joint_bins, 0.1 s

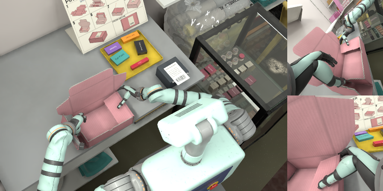R joints 34 29 -47 101 37 -47 109, 493 19 914, 5 85 -53, 98 -15 -15, 81, tips 17 -9 104, 17 86 105, 3 86 106. L joints 15 59 -5 128 97 -81 18, 399 234 1010, 8 -12 -99, -67 73 -14, 46, tips 13 -10 105, 18 -69 106, 3 -69 105. Torso joints 301. Base. Camera -184 380 2340, 39 -30 -87, -50 -86 7

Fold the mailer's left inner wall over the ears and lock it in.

128 128 128 129 128 127 128 254 129 126 127 128 130 128 128 133 128 137 126 130 95 171 109 80 234 128 129 128 128 127 128 128 127 128 127 128 128 128
